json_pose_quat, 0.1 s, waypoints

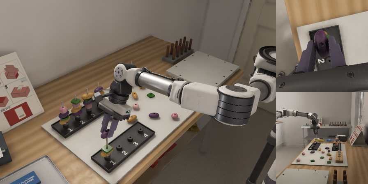R 693 371 982, 9 42 -90, 98 -21 0, 24. Base. Camera 304 924 1643, 36 -73 -58, -88 -47 5
{"arm": {"position": [0.693, 0.371, 0.982], "rotation": [0.138, -0.758, -0.614, -0.168], "gripper": 0.024}, "base": [0.000, 0.000, 0.000]}

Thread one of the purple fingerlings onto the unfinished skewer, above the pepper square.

{"arm": {"position": [0.692, 0.371, 0.927], "rotation": [0.140, -0.754, -0.620, -0.167], "gripper": 0.022}}
